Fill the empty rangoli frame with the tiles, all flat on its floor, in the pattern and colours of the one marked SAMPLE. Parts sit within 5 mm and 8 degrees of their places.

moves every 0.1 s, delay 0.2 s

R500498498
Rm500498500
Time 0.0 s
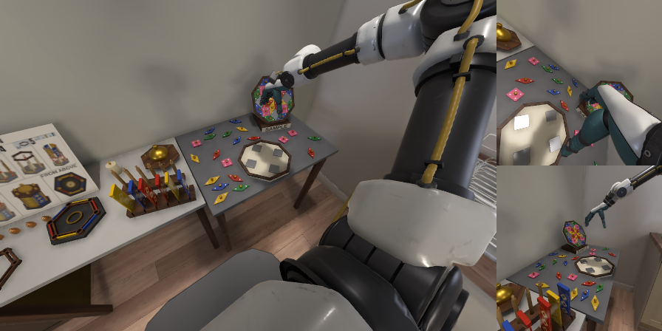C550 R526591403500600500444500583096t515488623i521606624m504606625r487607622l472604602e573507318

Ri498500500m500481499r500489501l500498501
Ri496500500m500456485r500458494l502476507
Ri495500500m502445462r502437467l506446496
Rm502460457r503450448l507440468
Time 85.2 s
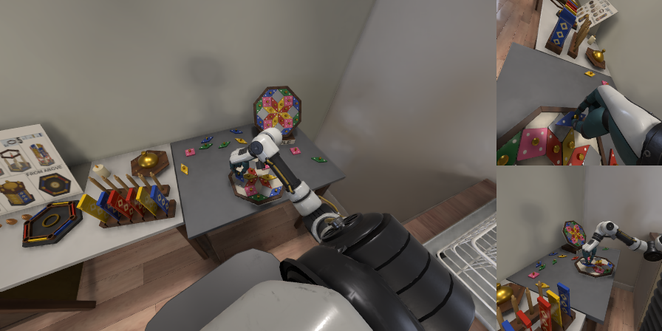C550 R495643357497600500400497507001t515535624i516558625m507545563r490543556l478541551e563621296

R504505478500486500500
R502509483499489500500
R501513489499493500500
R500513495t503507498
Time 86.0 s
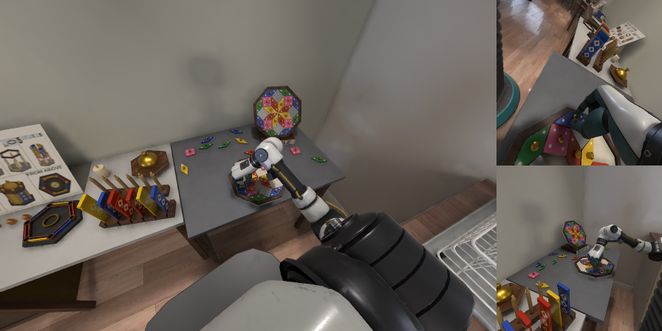C550 R497650348497600499401497484002t517535624i516558625m507545563r490543556l478541551e566622292

hold
hold
R499499500
R499499501
hold
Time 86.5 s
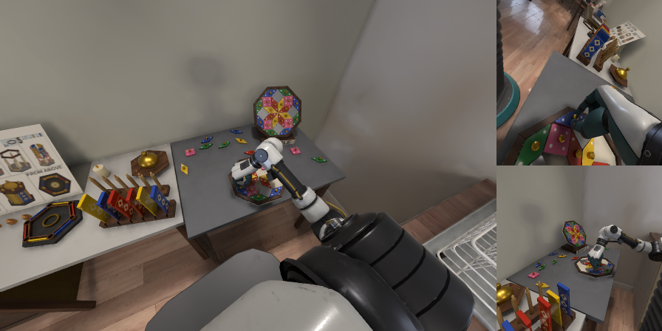C550 R497650348497600499401497484002t517535624i516558625m507545563r490543556l478541551e566622292

hold
Rt500508498
hold
hold
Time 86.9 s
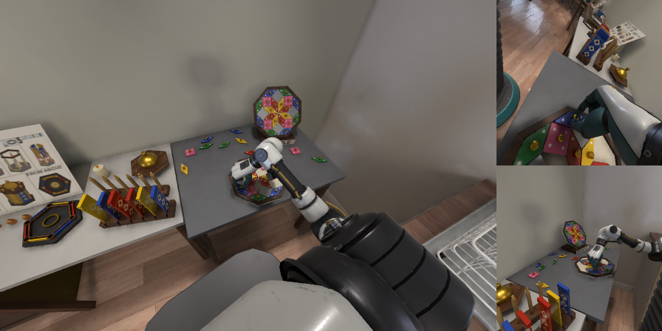C550 R497650348497600499401497484002t517535624i516558625m507545563r490543556l478541551e566622292

R499500499
R499502499500501500500
R499505499
R499507499
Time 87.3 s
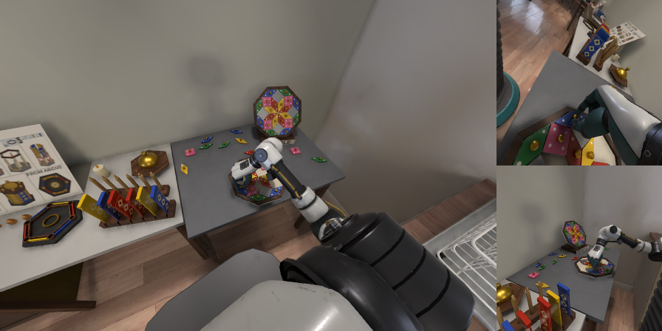C550 R497650348497600499401497485001t516535624i516558625m507545563r490543556l478541551e566622292

R499507499
R499505499
R500502499501500500500
R500500499
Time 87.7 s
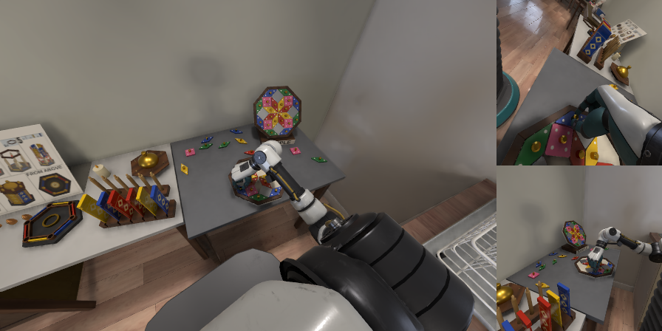C550 R497654348497600499401497485002t516535624i516558625m507545563r490543556l478541551e565623291

hold
hold
Rt500504499i500496499
Rt501500500i500499500
Rt500498500i500502500
